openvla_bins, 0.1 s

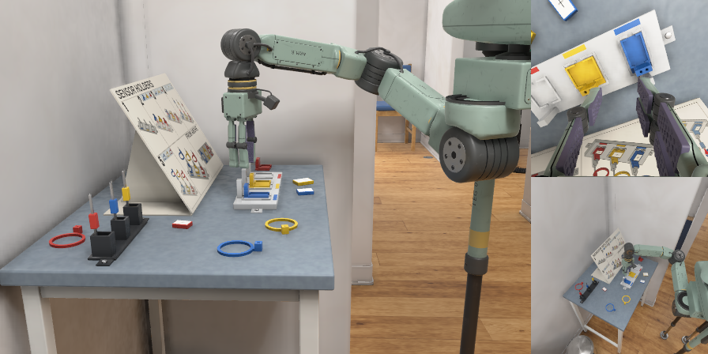R -46 -45 1216, 3 97 26, -46 24 -85, 42. Base. Camera 369, -2 -97 -26

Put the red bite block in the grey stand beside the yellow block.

129 126 141 129 161 136 90 128 128 128
